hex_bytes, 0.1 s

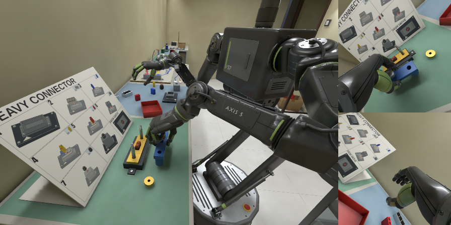R -148 263 781, -58 81 -12, -73 -58 -36, 51, tips 15 14 124, 21 80 126, 4 80 125, -12 81 122, -27 83 110. L -18 356 404, -3 100 1, 99 3 -11, 26, tips 15 -27 124, 23 -68 125, 6 -68 125, -10 -43 56, -22 -41 51. Base. Camera 427, 1 51 86, 100 -2 0

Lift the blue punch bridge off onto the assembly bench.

8008008008008008007538008008008008008008008008008008008008008008007FD7FE828800800800E11800800800800800800800800800800800800800800800800800800
